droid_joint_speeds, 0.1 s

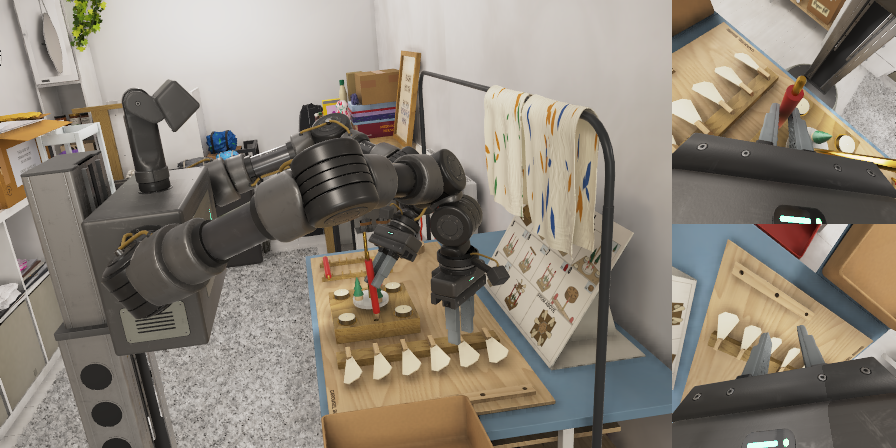R joints 119 25 -124 86 -71 27 12, 589 -263 881, 0 0 -100, -70 -71 0, 37. L joints 106 5 -113 75 -57 64 22, 471 -9 883, -61 -35 -71, -51 86 0, 14. Torso joints 571. Base. Camera 349 -1137 1407, 5 95 -32, 99 -8 -11

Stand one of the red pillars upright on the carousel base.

[0.00, 0.00, 0.00, 0.00, 0.00, 0.00, 0.00, 0.67, -0.04, 0.03, 0.01, 0.02, 0.02, -0.01, -0.01, 0.92, 0.000, 0.000, 0.000, 0.00]
